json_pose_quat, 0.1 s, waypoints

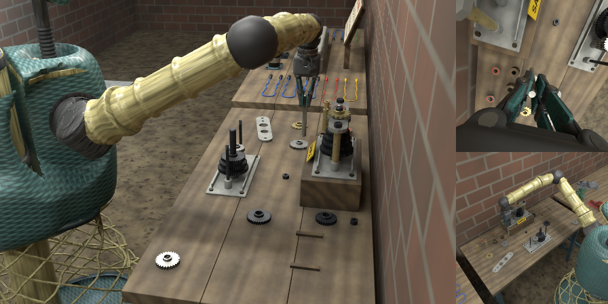R 765 -279 203, 0 0 -100, -72 70 0, 9. Base. Camera -232 -1480 784, 45 77 -44, 86 -51 -3
{"arm": {"position": [0.765, -0.279, 0.203], "rotation": [0.000, -0.389, 0.921, 0.001], "gripper": 0.009}, "base": [0.000, 0.000, 0.000]}

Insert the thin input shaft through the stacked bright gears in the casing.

{"arm": {"position": [0.712, -0.271, 0.216], "rotation": [-0.005, -0.392, 0.920, 0.009], "gripper": 0.000}, "base": [0.000, 0.000, 0.001]}
